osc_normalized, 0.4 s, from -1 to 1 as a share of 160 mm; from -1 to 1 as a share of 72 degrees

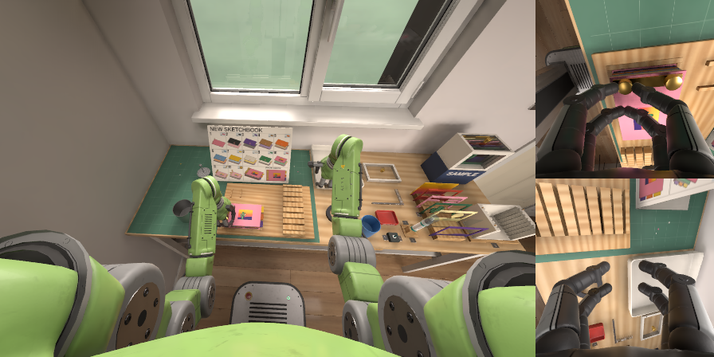R 574 -215 188, 25 4 -97, 97 -1 25, 39, tips 19 -28 147, 18 28 147, -18 28 147, -18 -28 147. L 411 191 70, -1 -14 -99, 99 -14 1, 16, tips 19 16 146, 18 -16 146, -18 -6 142, -18 6 142. Base. Head 2 55. Camera 105 3 831, 58 2 -82, 4 -100 0

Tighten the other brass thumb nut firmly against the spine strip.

[0.000, 0.000, 0.000, 0.000, 0.000, 0.000, 0.37, 0.000, 0.000, 0.000, 0.000, 0.000, 0.000, 0.000, 0.000, 0.000, 0.000, 0.000, 0.000, -0.009, 0.003, 0.000, 0.001, -0.001, -0.072, 0.99, -0.002, -0.021, -0.007, 0.000, 0.025, -0.012, 0.000, 0.020, -0.013, 0.000, -0.027, -0.013, 0.000, 0.000, 0.000, 0.000, 0.000]
